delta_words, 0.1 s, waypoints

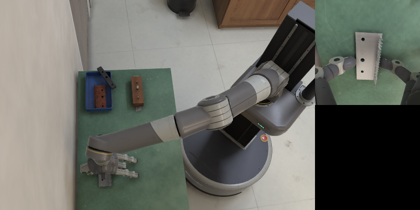R -98 1359 386, 0 100 0, 99 0 10, 46, tips 0 -36 159, 30 124 157, 0 34 161, -30 124 157. Base. Camera 2207, 8 89 45, 100 -8 0

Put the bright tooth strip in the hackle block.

R down 2 close 3t500500500i500500500m500497499r500500501 B500500501
